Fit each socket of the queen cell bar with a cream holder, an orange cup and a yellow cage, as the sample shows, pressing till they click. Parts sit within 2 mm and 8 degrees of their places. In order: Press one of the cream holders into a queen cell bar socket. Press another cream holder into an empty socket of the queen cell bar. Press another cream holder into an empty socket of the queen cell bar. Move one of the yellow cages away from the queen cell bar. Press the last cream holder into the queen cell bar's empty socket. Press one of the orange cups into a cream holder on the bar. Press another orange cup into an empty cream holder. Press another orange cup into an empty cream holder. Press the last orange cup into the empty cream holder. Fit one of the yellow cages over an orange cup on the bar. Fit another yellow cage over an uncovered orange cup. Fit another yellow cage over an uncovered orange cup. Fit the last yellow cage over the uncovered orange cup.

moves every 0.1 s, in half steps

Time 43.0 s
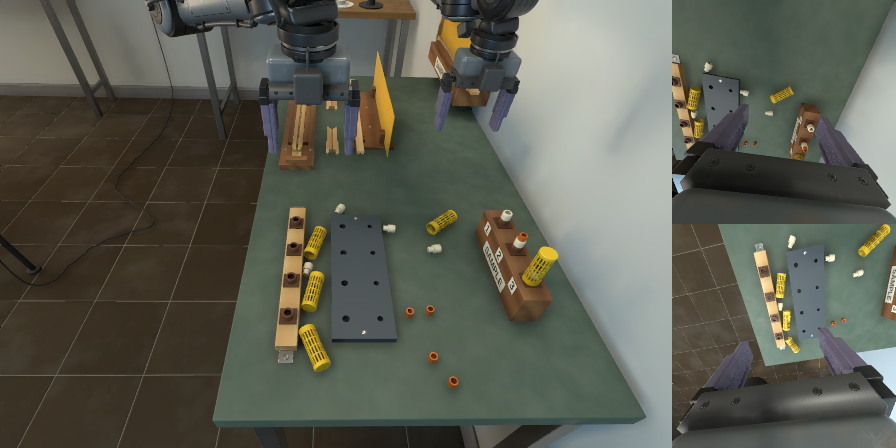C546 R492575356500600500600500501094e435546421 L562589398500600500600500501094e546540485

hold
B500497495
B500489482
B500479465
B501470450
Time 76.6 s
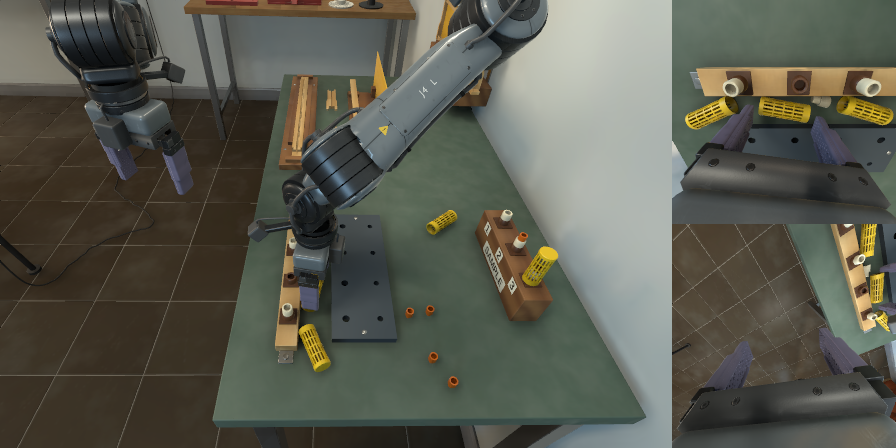C546 R431594359500600500595500469094e398565439 L494639342500600500517500599081e552538377

L500530500
L500526502500500500460
L500518500500500500460
L498510500500500500460
L500504500500500500460
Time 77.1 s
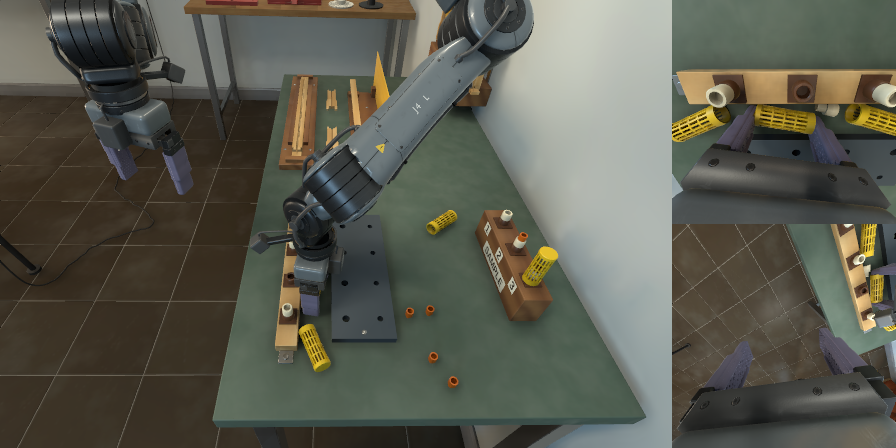C546 R431594359500600500595500469094e398565439 L494645342500600500517499599071e549541378

L500502500500500500490
L500502500500500500490
L500502500500500500490
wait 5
L504478501
L510452502500498500500
L530440505500494500500
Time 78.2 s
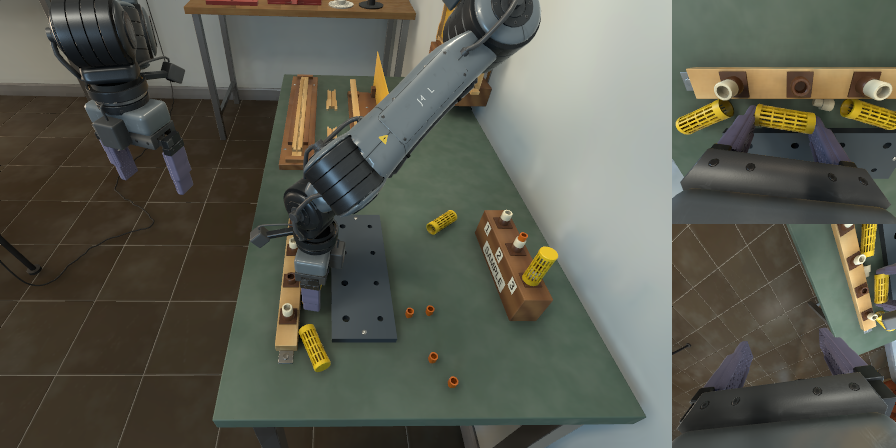C546 R431594359500600500595500469094e398565439 L495639342500600500517500599071e552539378

L553446513500490500500
L574466519500484500500
L590488521500480500500
L603498524500478500500
L613500525500476500500
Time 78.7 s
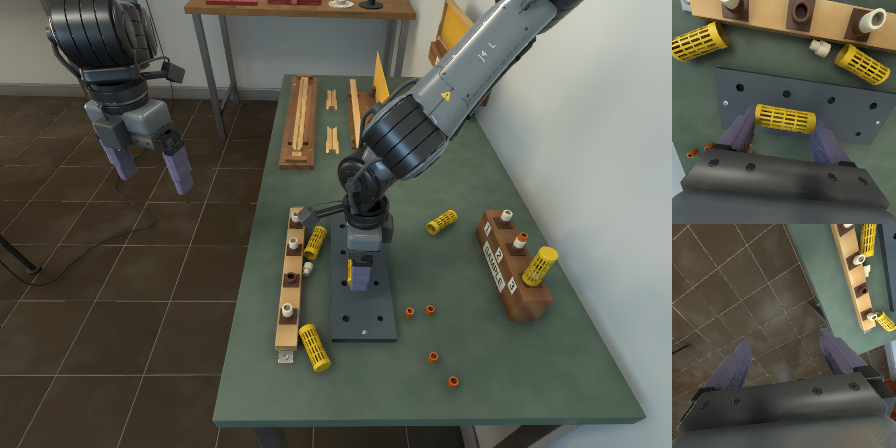C546 R431594359500600500595500469094e398565439 L516632347500600500501500600071e569527385

L613502525500476500500
L605506524500480500500
L592524522500482500500
L578542519500486500500
L553544513498492500500
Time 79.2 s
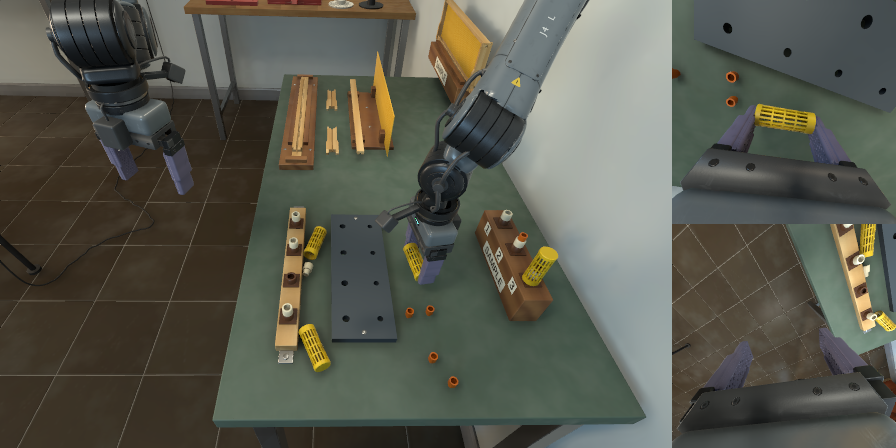C546 R431594359500600500595500469094e398565439 L544637354500600500482500598071e580515392

L529538507498496500500
L510532502
L502526500
L500518500
L500510500
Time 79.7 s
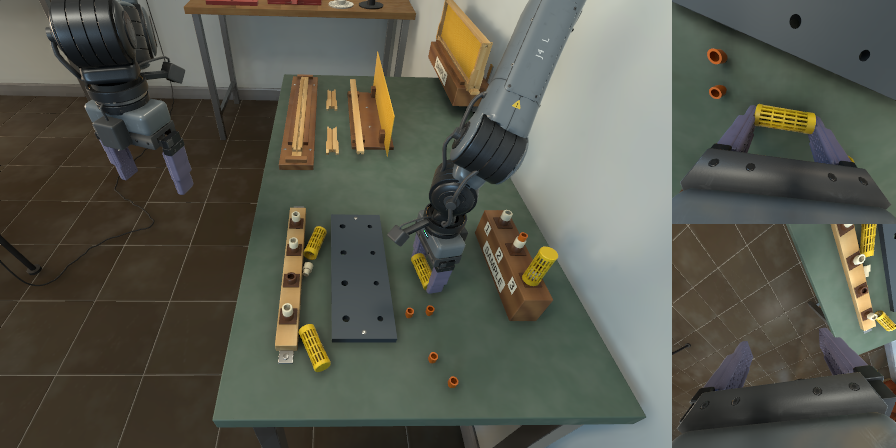C546 R431594359500600500595500469094e398565439 L548645354500600500480500598071e579519393

L500508500
hold
hold
L498500500500500500500
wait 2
L500500500
L500500500500500500513
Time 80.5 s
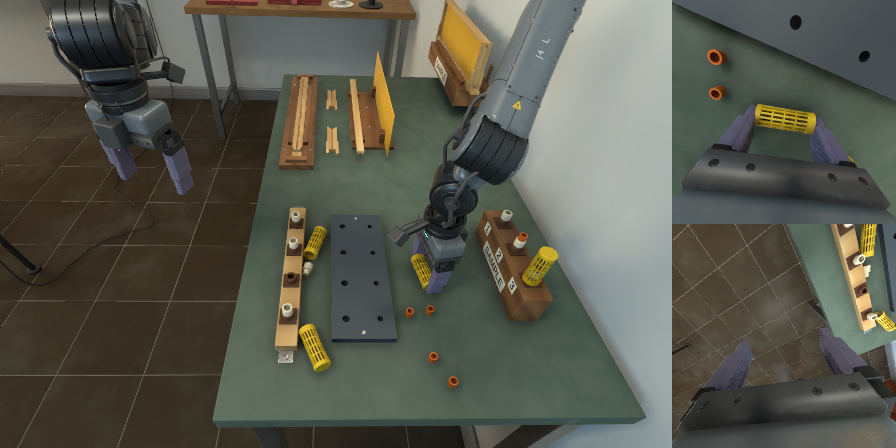C546 R431594359500600500595500469094e398565439 L547645354500600500480500598071e579519393

hold
hold
hold
hold
L498486500
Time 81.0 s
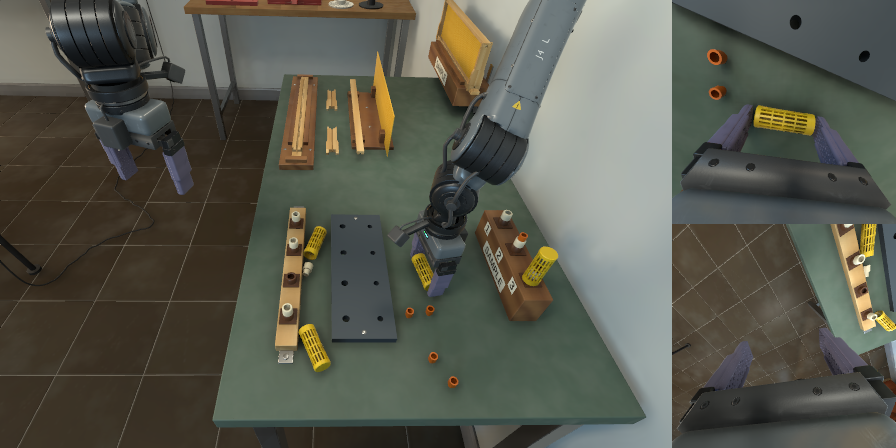C546 R431594359500600500595500469094e398565439 L547644354500600500480500598084e579519393

L496466501500502500500
L482450501498506500500
L460444499500510500460
L437460499500514500460
L421482499500518500460
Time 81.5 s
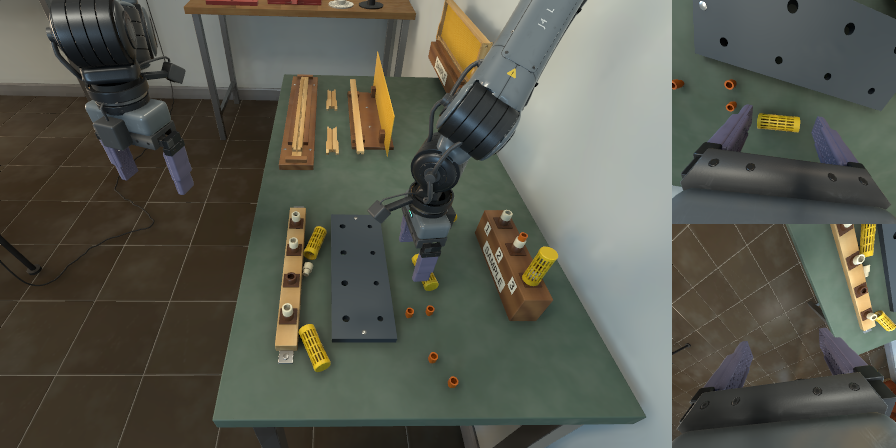C546 R431594359500600500595500469094e398565439 L537633354500600499489501599084e581513392

L404496504500522500500
L390500501500524500500
L380500500500526500500
L380500500500526498500
L392510500500522498460
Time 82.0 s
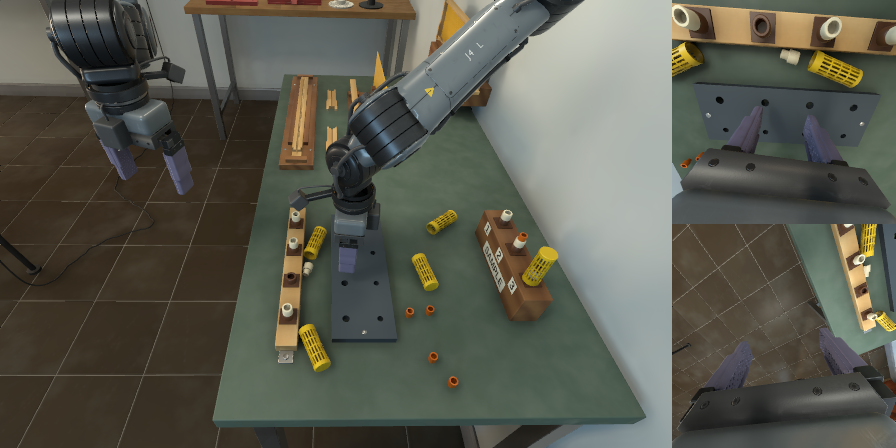C546 R431594359500600500595500469094e398565439 L505633355500600499513501599051e568529385

L409522501500518500471
L433528503500514500500
L457528501
L478520500500502500500
hold
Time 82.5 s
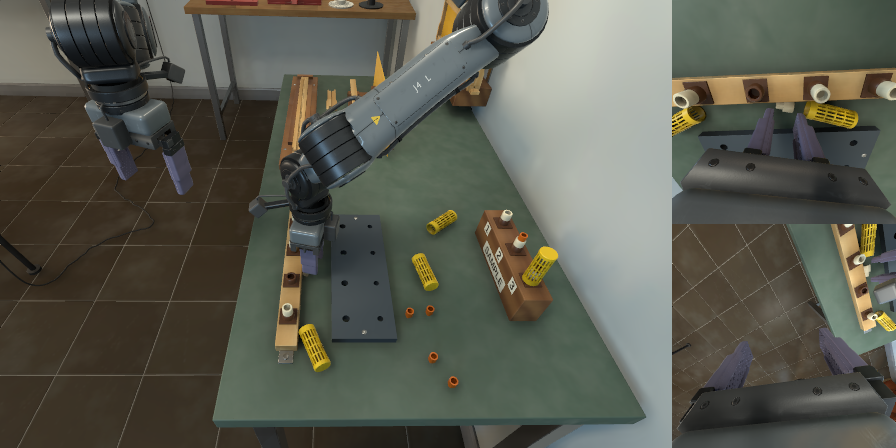C546 R431594359500600500595500469094e398565439 L492639355500600500522500598029e555539382

hold
L502500498500500500503
L500498498
L500496498502498502500
L502500500502496502500
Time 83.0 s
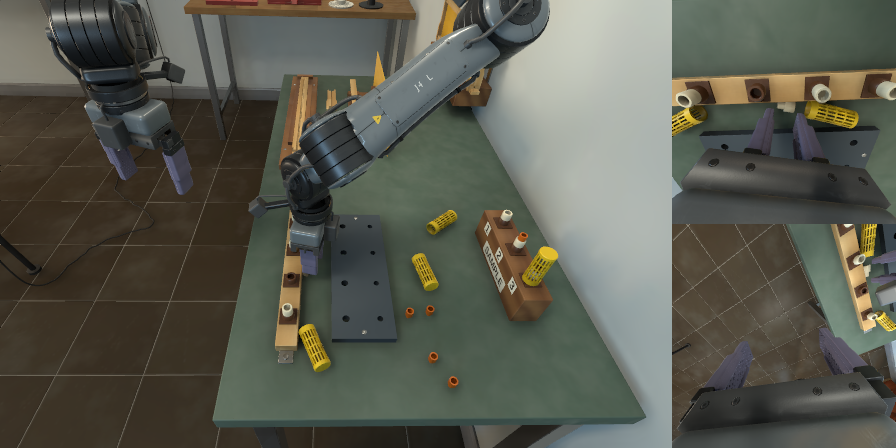C546 R431594359500600500595500469094e398565439 L492638354500600500521500598032e555539381

L502508500
L500512500
L500512500
L500510500
L500510502
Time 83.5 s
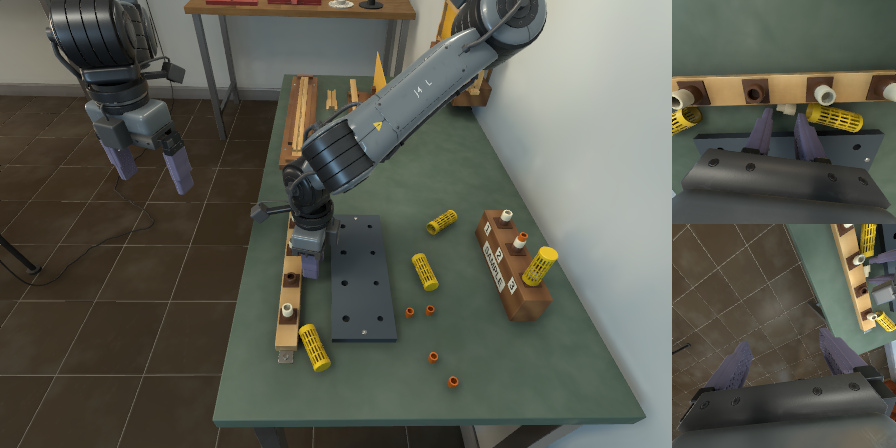C546 R431594359500600500595500469094e398565439 L492641355500600500520500598032e555540382

L500512500
L500512500
L500510500
L500510502
L500512502
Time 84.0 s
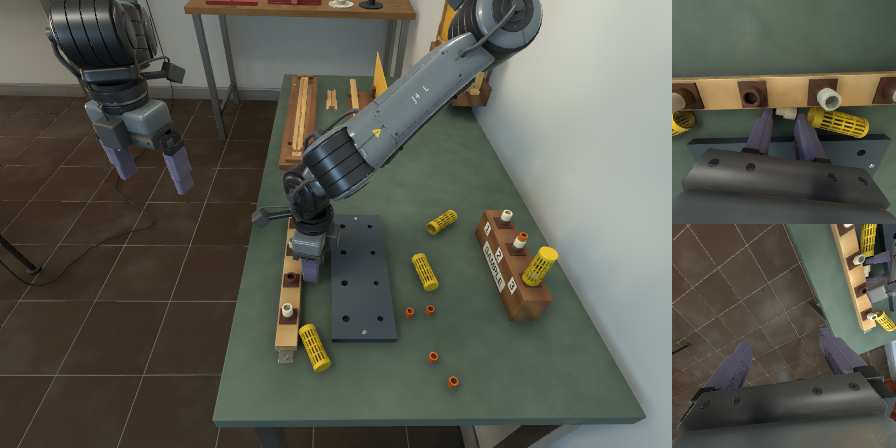C546 R431594359500600500595500469094e398565439 L492644355500600500520500598032e554541382

L500512500
hold
hold
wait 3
L498500500
hold
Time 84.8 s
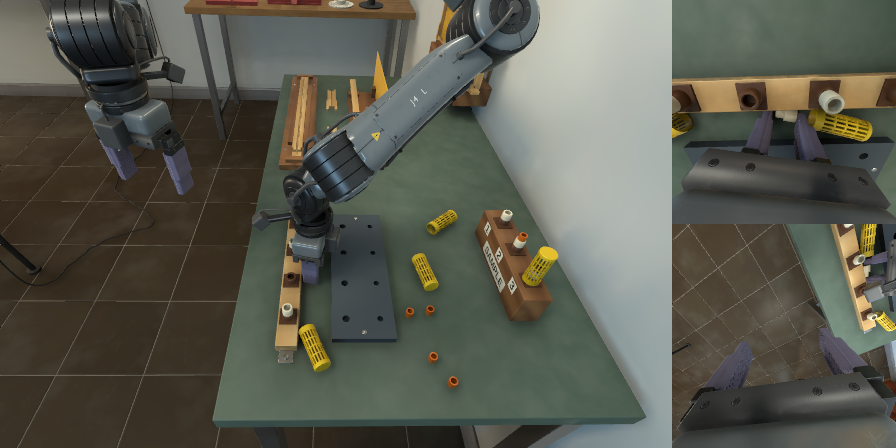C546 R431594359500600500595500469094e398565439 L492646355499600500520500598032e553542382

hold
hold
L500500500500500500468
hold
hold
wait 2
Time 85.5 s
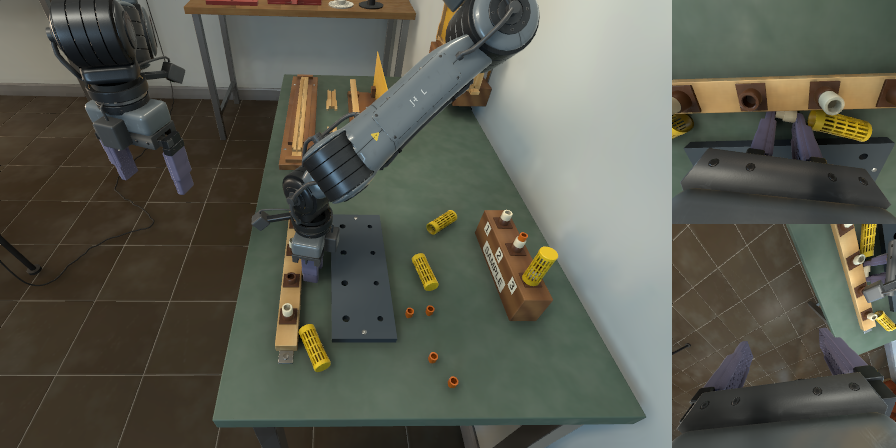C546 R431594359500600500595500469094e398565439 L492646355500600500520500598025e553542382

hold
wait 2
L502474500
L507448505
L526438515500496500500
L546442526500492500500
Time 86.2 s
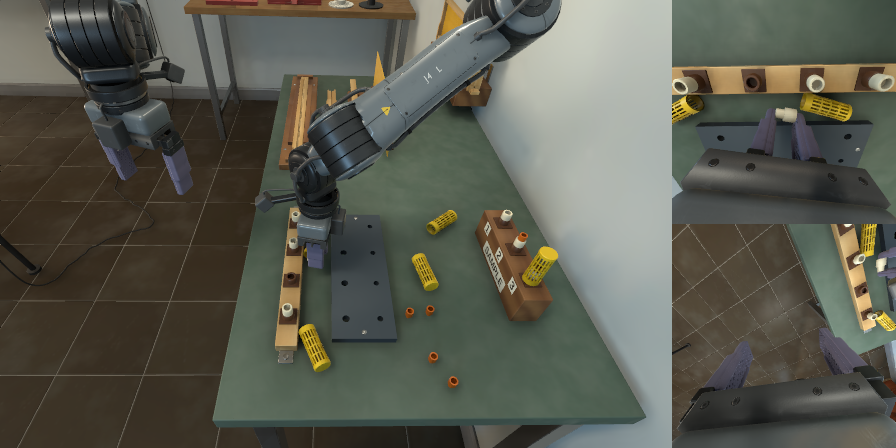C546 R431594359500600500595500469094e398565439 L496635357499600500518500598025e559537382

L564462539500492500500
L579486548500490498500
L592498556500486498500
L601500562500486500500
L601502560500488502500
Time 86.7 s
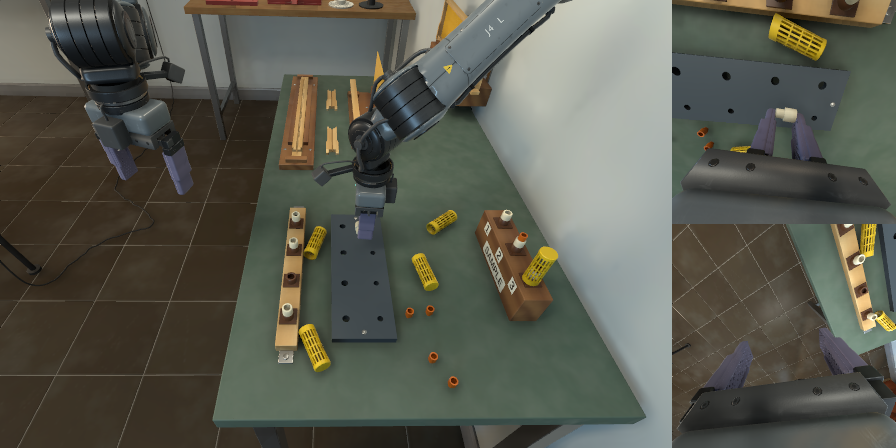C546 R431594359500600500595500469094e398565439 L520631372500600500506500600025e577521392

L596508557500488500500
L581526548500490500500
L566544540500492500500
L546548528
L526542517500498500500
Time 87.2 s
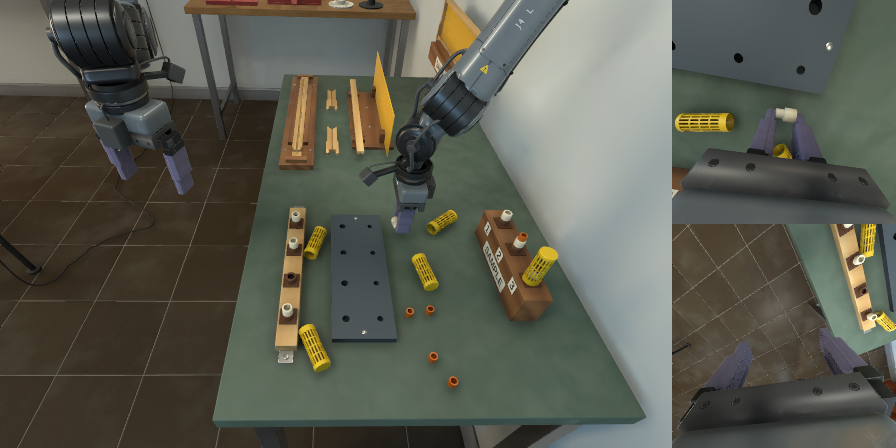C546 R431594359500600500595500469094e398565439 L538641383500600500499500600025e584510398

L511532506
L504524501
L500518500
L500512500
hold
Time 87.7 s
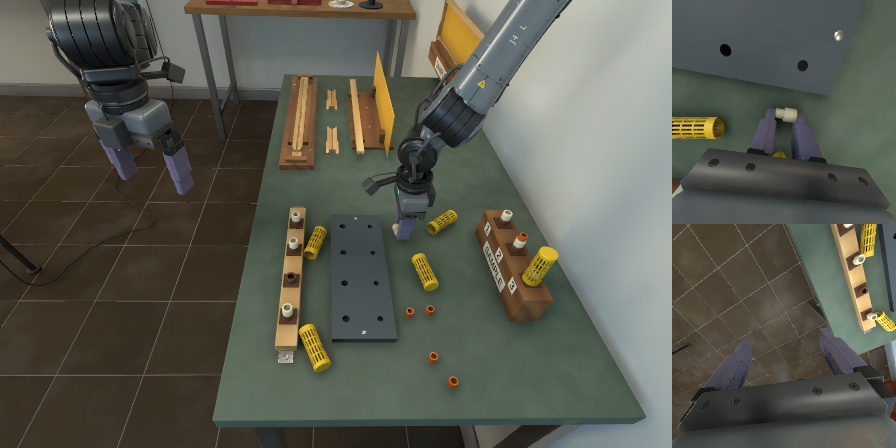C546 R431594359500600500595500469094e398565439 L540646383500600500499500600025e583515399

hold
L500500500
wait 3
L498500500500500500513
hold
L500500500
hold
hold
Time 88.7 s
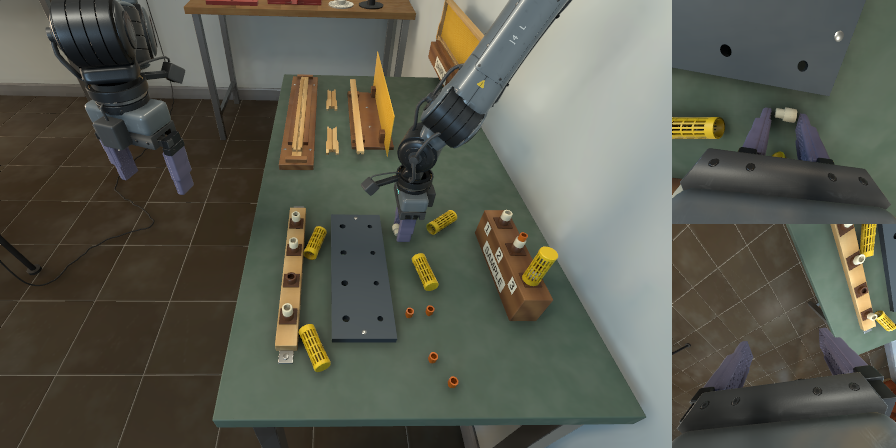C546 R431594359500600500595500469094e398565439 L539646383500600500499500600038e583515399

hold
L500498500
L498482500498498500500
L498460500496492499495
L500450500488476500500
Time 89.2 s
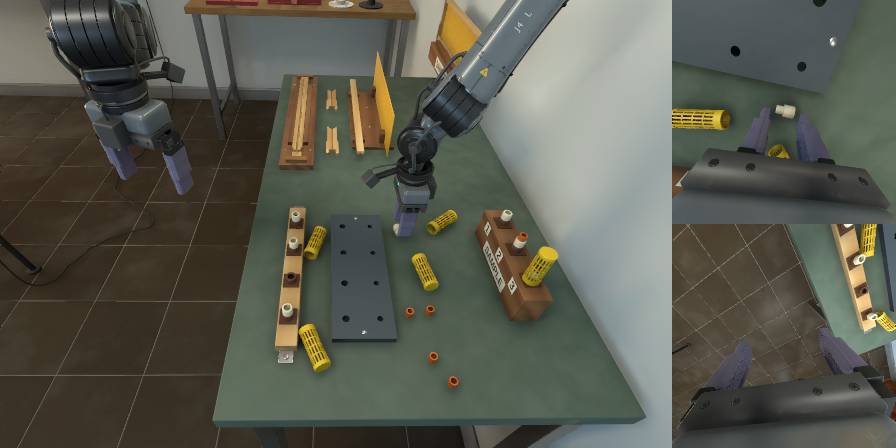C546 R431594359500600500595500469094e398565439 L539641383501600498496502600038e584511398

L498450500479460503500
L497466504475450506500
L496486501472444509500
L496498501472444511500
L496500501471446513500
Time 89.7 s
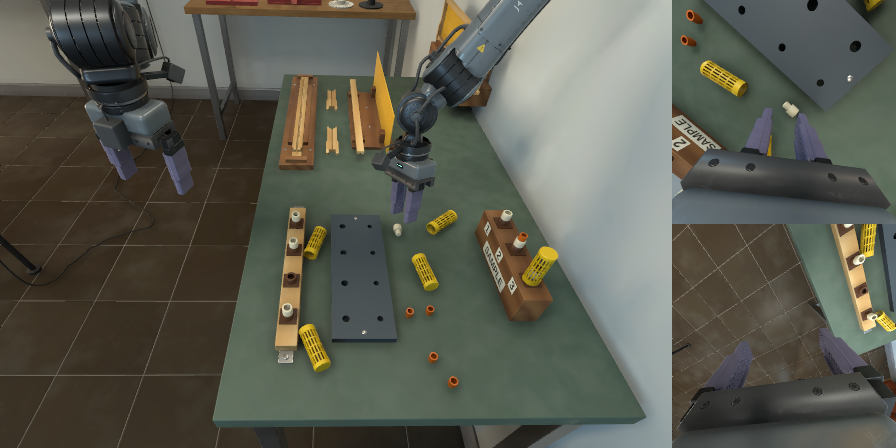C546 R431594359500600500595500469094e398565439 L538634383501596473446523581033e587504401

L496500499471448517500
L496500499470448519500
L498500500470450523500
L498500502471450526500
L496500501471452527500
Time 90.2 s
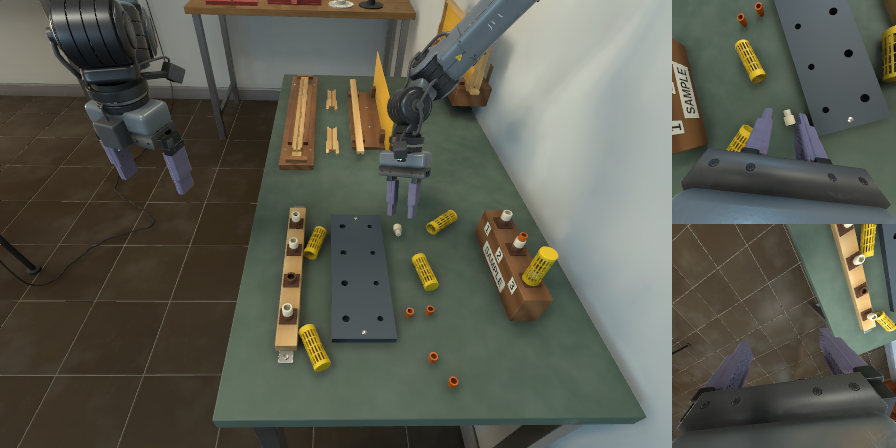C546 R431594359500600500595500469094e398565439 L537633384501586448410523537033e586514409

L494500499470454531500
L496502501470458531500
L498506500475464528500
L496510499482472523500
L498510500487482516500
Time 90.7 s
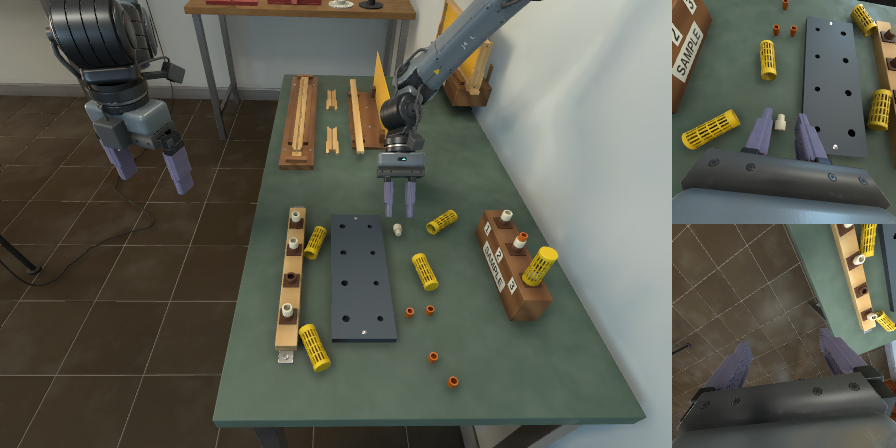C546 R431594359500600500595500469094e398565439 L536635384501572431400502501033e582527421

L498506500492490509500
hold
L500500498
hold
hold
L502506500
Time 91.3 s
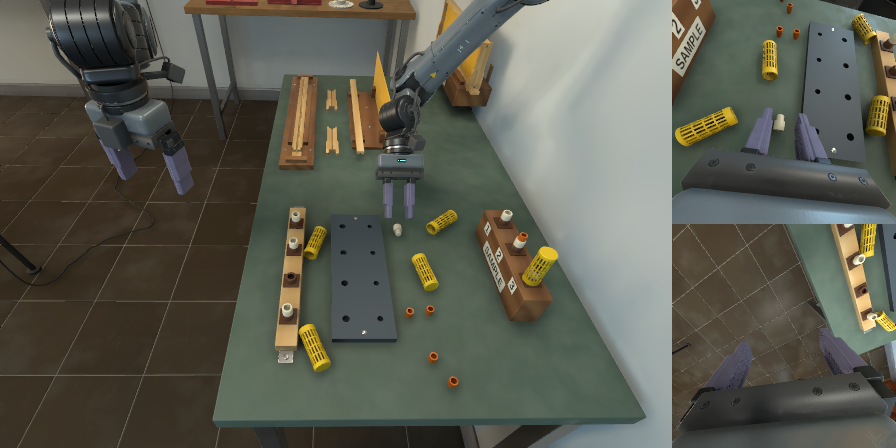C546 R431594359500600500595500469094e398565439 L536636384501571429400500499033e581529422

L506514499
L504526499500502498500
L502534500500502498467
L500530500500500500500
L500518500
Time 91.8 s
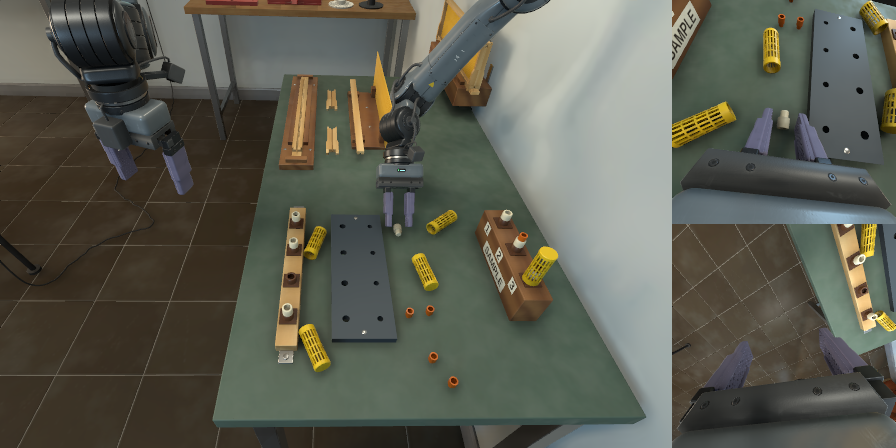C546 R431594359500600500595500469094e398565439 L537642384501571429400500499033e578533424

hold
hold
hold
hold
hold
L498478500500500502500
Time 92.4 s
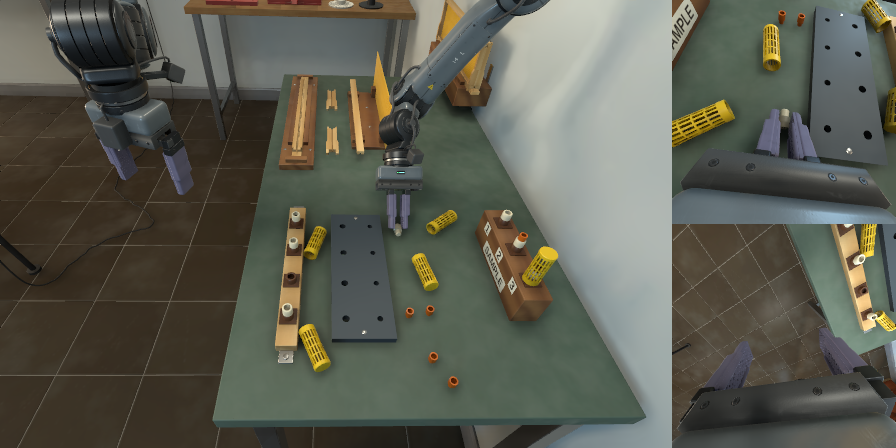C546 R431594359500600500595500469094e398565439 L537643384501571429400500499016e578533424

L493456495503498509500
L477446482512490524500
L457448468521484542500
L446464460528482551500
L444484460534480552500
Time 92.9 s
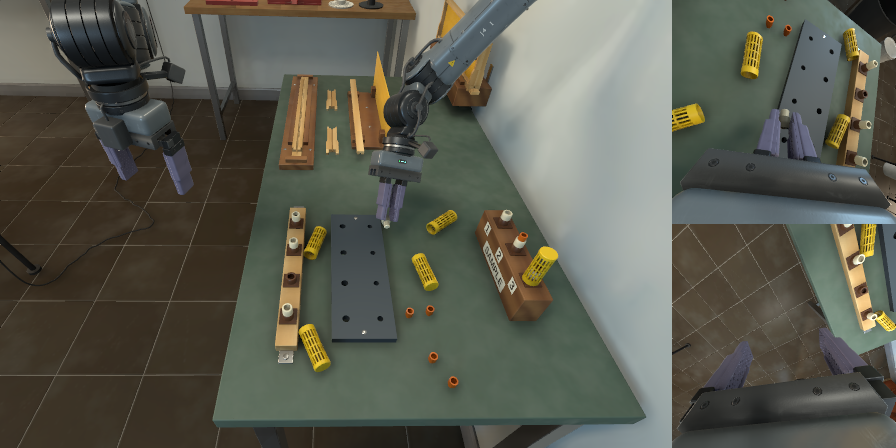C546 R431594359500600500595500469094e398565439 L527631377484579441406469484016e585518413

L442494462538476551500
L442498462541476548500
L442500462543476546500
L442498460547474543500
L442498460550474539500
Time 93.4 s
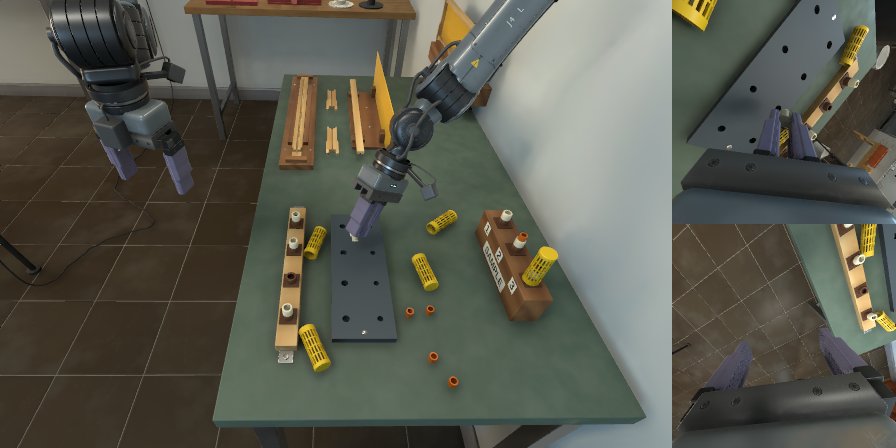C546 R431594359500600500595500469094e398565439 L511630366459585468434448446016e586511403

L442498458553474535500
L440498457555474532500
L440498457556474528500
L438500457556476526500
L438502457557478522500
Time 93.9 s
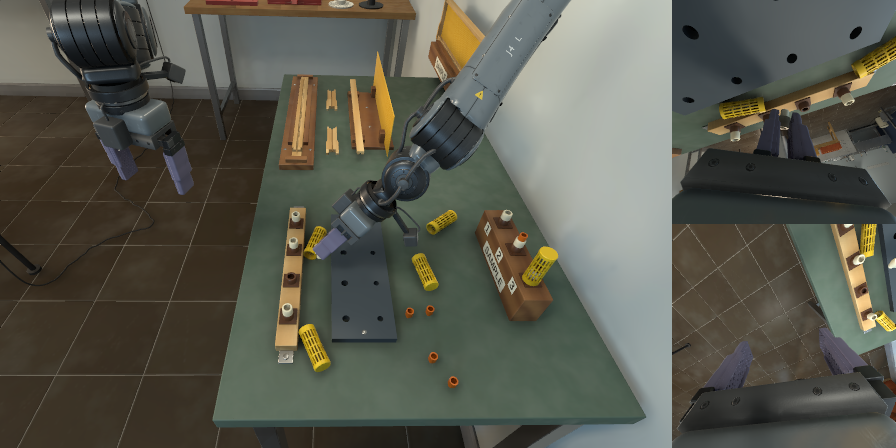C546 R431594359500600500595500469094e398565439 L494630354439579500464472411016e578523396

L442504460554480515500
L449506465547484512500
L460508475531490507500
L472508483518496503500
L487506492508498501500
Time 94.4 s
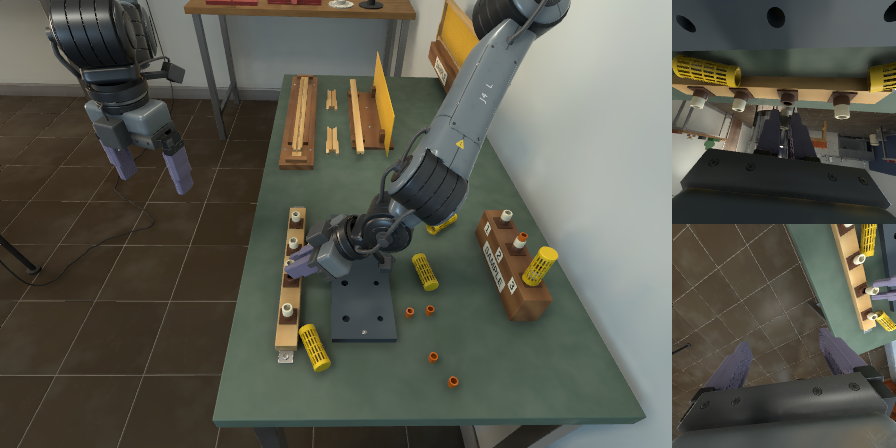C546 R431594359500600500595500469094e398565439 L483631346431571517476500403016e563536386

hold
hold
hold
L500504500500500498500
L502508500
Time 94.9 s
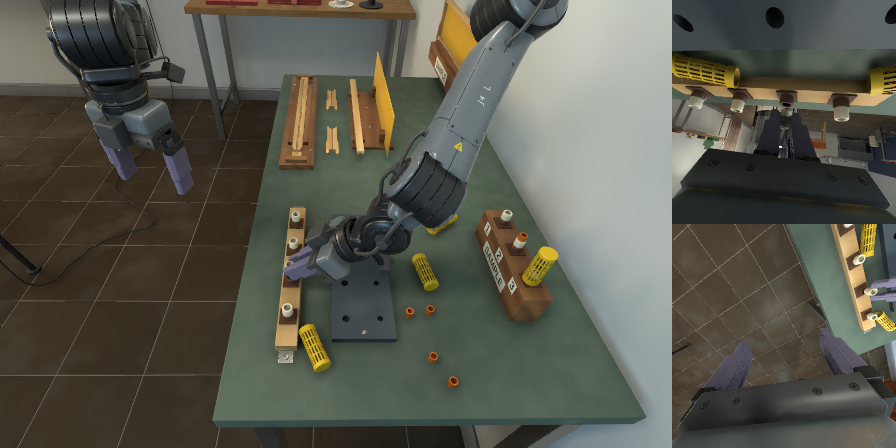C546 R431594359500600500595500469094e398565439 L483632346432571517476500403016e562536385

L502510500
L500512500
L500512500
L500514500
L503518505500500498500
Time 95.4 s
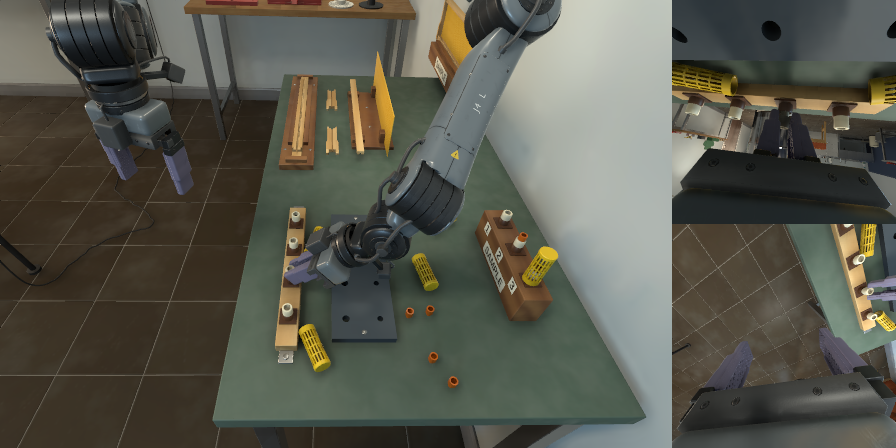C546 R431594359500600500595500469094e398565439 L483635346432571517476500403016e560538385

L505522509499500496500
L504526513
L506530513
L506526515
L506526515
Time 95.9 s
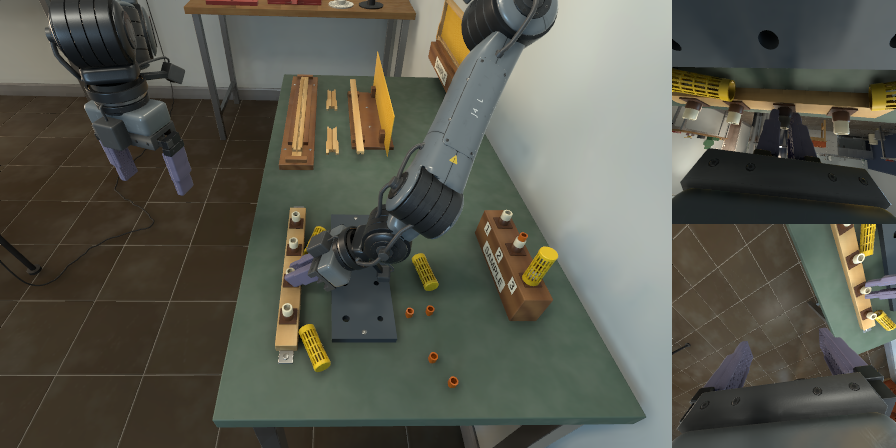C546 R431594359500600500595500469094e398565439 L483636346430570516476499403016e559539385

hold
hold
L505514509
L502504502501500494513
L502502500
hold
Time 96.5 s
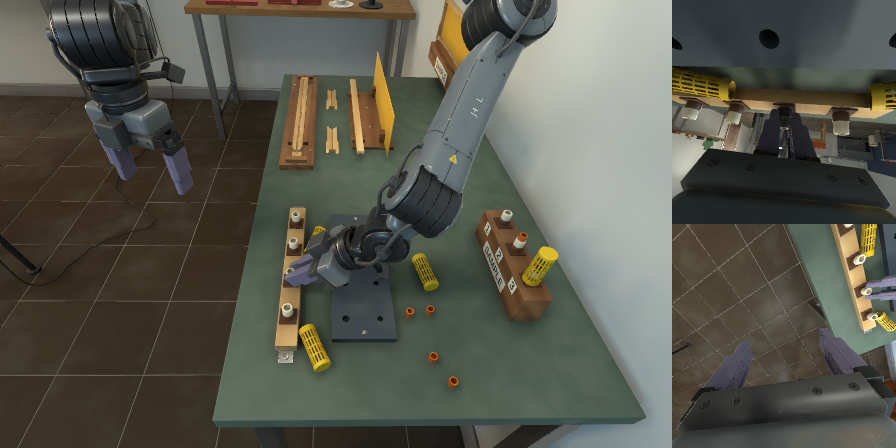C546 R431594359500600500595500469094e398565439 L483637346432571516476500403019e559539385

hold
hold
hold
L500498500
L505484497500498502500
L514470490502494500500
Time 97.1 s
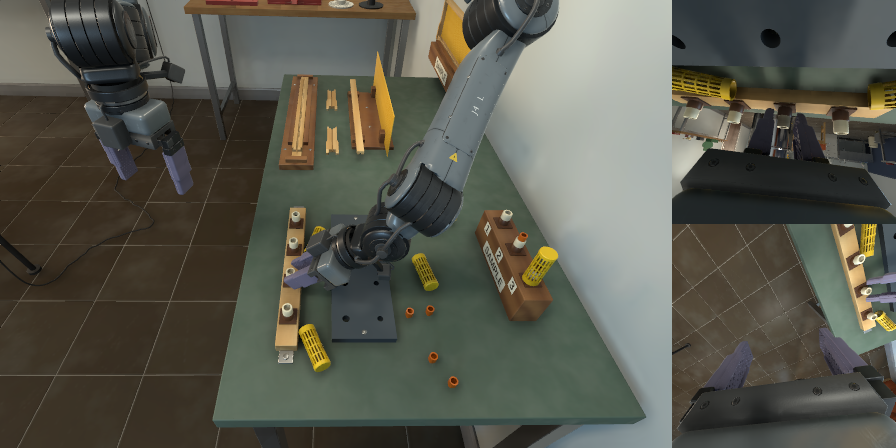C546 R431594359500600500595500469094e398565439 L483635346432571516477500403029e560538385

L541468473506484491500
L565472452507472481500
L586484438508462475500
L599498432509456473500e525468498
L603502430509454473500
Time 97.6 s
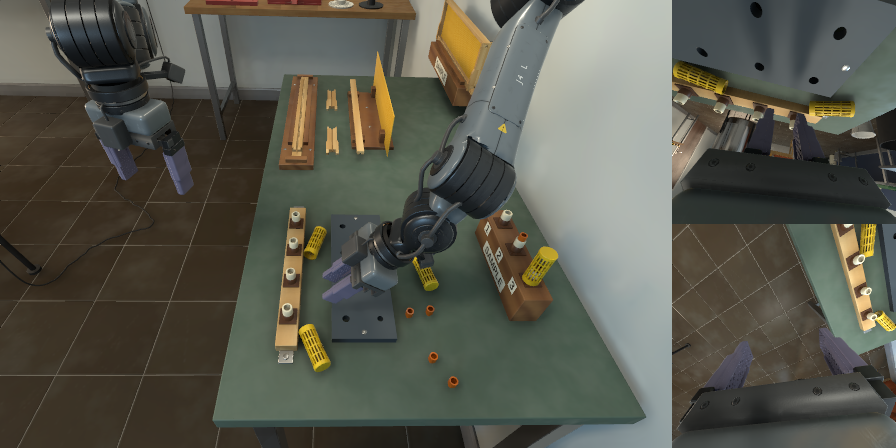C546 R431594359500600500595500469094e398565439 L503630333443582503506508401029e568529386

L604502428506452475500
L602502428504452478500
L602504428503452480500
L602504428501452480500
L599508430499454482500
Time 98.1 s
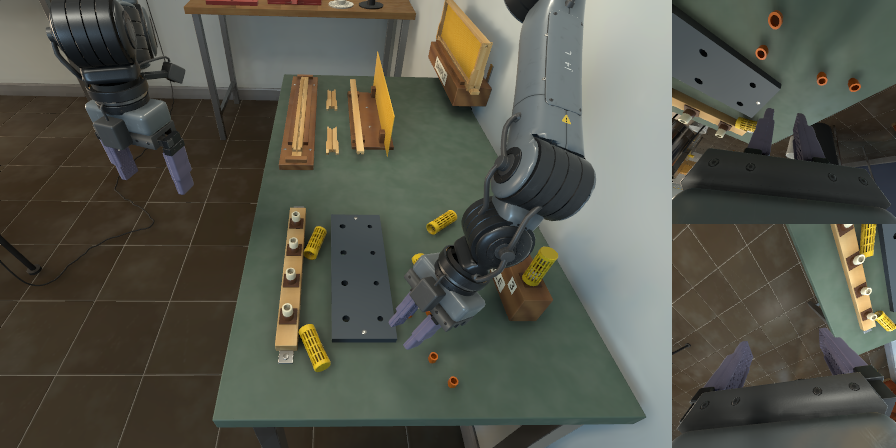C546 R431594359500600500595500469094e398565439 L531630313464592485552506415029e569526385

L590518438496460487500
L574524450496468489500
L546524467497482493500
L523520482498494498500
L509512493
